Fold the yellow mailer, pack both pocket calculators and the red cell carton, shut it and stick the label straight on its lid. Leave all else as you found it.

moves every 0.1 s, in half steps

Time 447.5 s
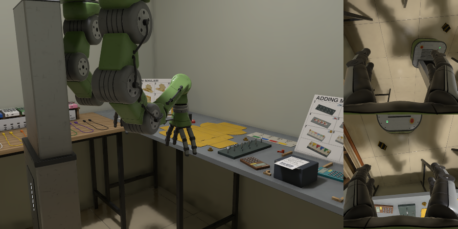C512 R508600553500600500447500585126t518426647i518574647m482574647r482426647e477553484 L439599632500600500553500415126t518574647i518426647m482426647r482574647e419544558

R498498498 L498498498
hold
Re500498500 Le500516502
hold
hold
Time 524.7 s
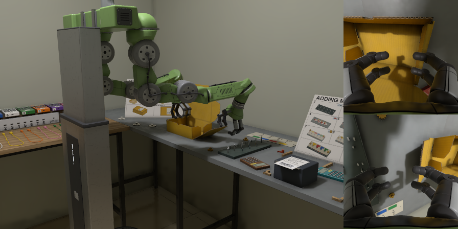C512 R571606637473591533443458571045t518469631i518530631m482530631r482469631e514548592 L514606709514598483438522576045t518531631i518469631m482470630r482531630e442558677

R517532481
R505514493
Lt500502503
hold
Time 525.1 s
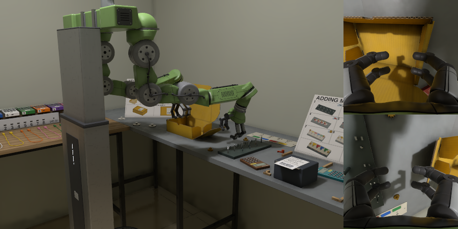C512 R572609635474591532443459571045t518469631i518530631m482530631r482469631e515550592 L514606709514598483438522576045t519530631i518469631m482470630r482531630e443558677

hold
Lt500503502
R500500502
R501500504
hold
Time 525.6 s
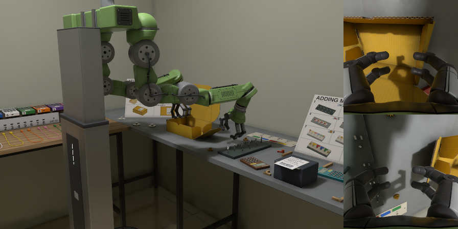C512 R573609635474591532443459571045t518469631i518530631m482530631r482469631e515550592 L514606708514598483438522576046t519531631i518469631m482470630r482531630e443558677

Lt500502503
hold
hold
R497522504496500497500
R494542509493500495500 Lt500502503
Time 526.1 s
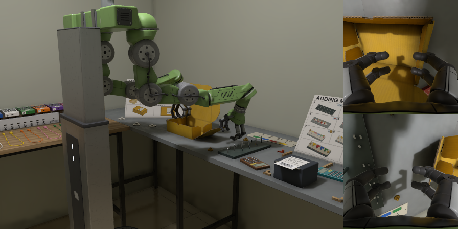C512 R572613636475592530442461572045t518469631i518530631m482530631r482469631e515551592 L514606708514598483438522576046t519531631i518469631m482470630r482531630e443558677

R489544516491500492500
R485532520491500492500
R480518525495500495500
R475502532
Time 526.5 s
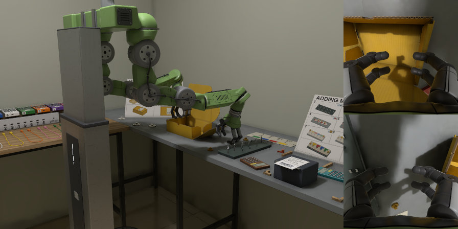C512 R570618639479594525440467573045t518469631i518530631m482530631r482469631e512555594 L514606709514598483438522576046t519531631i518469631m482470630r482531630e443558677

R472478538506500503500 Lt499502503
R469460540511500508500
R467460543511500510500
R466472545509500508500
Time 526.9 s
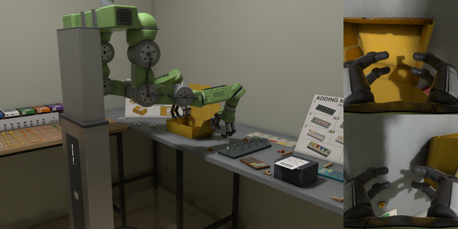C512 R562611649475592531442460571045t518469631i518530631m482530631r482469631e509552595 L514606708514598483438522576045t518531631i518469631m482470631r482531630e442558677

R466482545
R466490545
R469492544498500500500
R472490538496500497500
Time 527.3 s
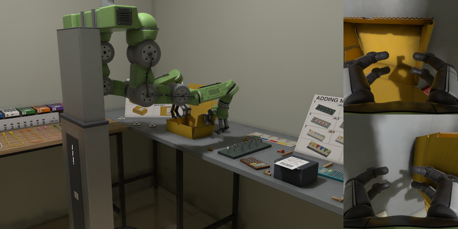C512 R555609658475591532442459571045t518469631i518530631m482530631r482469631e505552598 L514606708514598483438522576045t518530631i518469631m482470630r482531630e443558677

R472488536494500497500i500501500 Lt500501502
R472490538496500497500
R464496547505500505500
R459504554514500512500 Lt501501502
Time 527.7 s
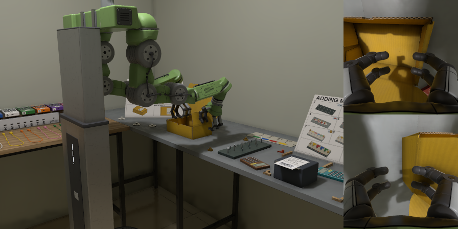C512 R547607667473591533443458571045t518469631i518530630m482530631r482469631e503551600 L514606709514598483438522576045t518530630i518469631m482470630r482531630e443558677

R464510549513500510500
R469512542
R470512536m500503501
R470514534496500497500i500504502 Lt500500502
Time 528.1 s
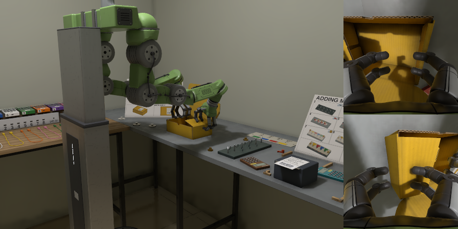C512 R541609675471588536445453569044t518469631i518529630m482528629r482469631e501552602 L514606709514598483439522576046t519531630i518469631m482470630r482531630e443558677

R478518525477500482500i500504502m500504502
R488520514459500467500m500504502 Lt500500502
R495520505450500461500 Lt499500502
R500520502451500462500
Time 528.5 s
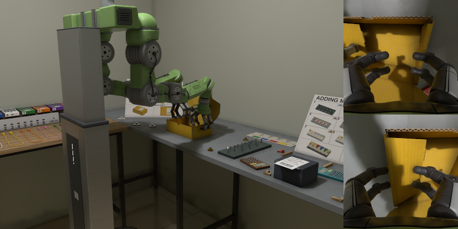C512 R539613677489598514438482577047t518469631i518532631m482532631r482470631e497552609 L514606709514598483439522576045t519530630i518469631m482470630r482531630e443558677

R503526496468500475500m500500501
R507532493
R508524491i500499500m500499500
hold
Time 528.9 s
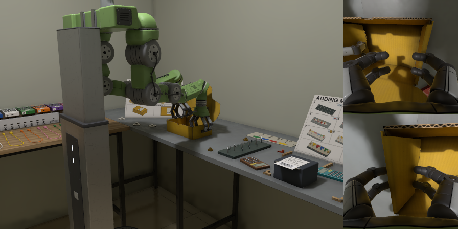C512 R540618676500600500437500578048t518469631i518532631m482533631r482469631e496552613 L514606709514598483438522576044t518529630i518469631m482470630r482531630e442558677

Rm500498500
Ri500498500
R500504498t500501500i500499500m500499500r500503500
R503514494t500503500r500505500
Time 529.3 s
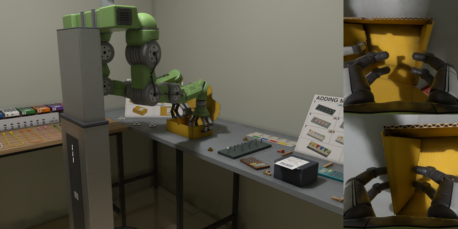C512 R540618676500600500437500578047t518470631i518532631m482532631r482471631e496553613 L514606709514598483438522576044t518529630i518469631m482470630r482531630e442558677

R508524491i500501500m500501500r500505500
R508524491t500506500i500501500m500501500r500505500
R505518497i500500501m500499500r500505500
R500510498i500499500m500499500r500505500
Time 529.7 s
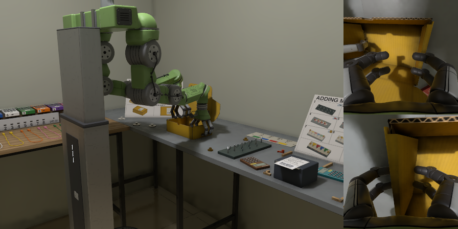C512 R541623675500600500437500578042t518476631i518533631m482533631r482477631e497554612 L514606709514598483438522576044t518529630i518469631m482470630r482531630e442558677

Rt500502500r500505500
Rr500505500 Lt500500502
R502500498r500505500
R503498496t500501500r500505500
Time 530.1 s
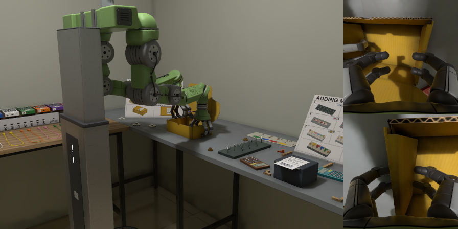C512 R541623675500600500437500578040t518477631i518533631m482533631r482483631e496555612 L514606709514598483438522576044t518529630i518469631m482470630r482531630e443558677

R503498496r500505500
R503498496t500501500r500502500 Lt501500503
R505498497t500498499i500496499m500496499r500503498
R503498496t500504497i500487496m500487496r500510494
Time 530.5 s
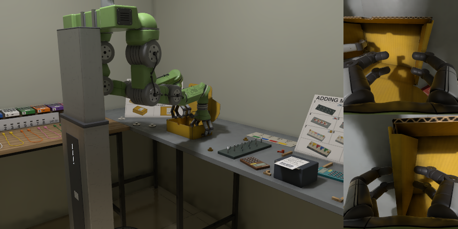C512 R542622674500600500437500578039t518477630i518532631m482532631r482486630e497555612 L514606709514598483439522576044t519529630i518469631m482470630r482531630e443558677

R503498496t500510494i500477491m500477491r500518488
Rt500514492i500474487m500473487r500522484 Lt500501502
Rt500510495i500479490m500479490r500521485
Rt500504499i500484492
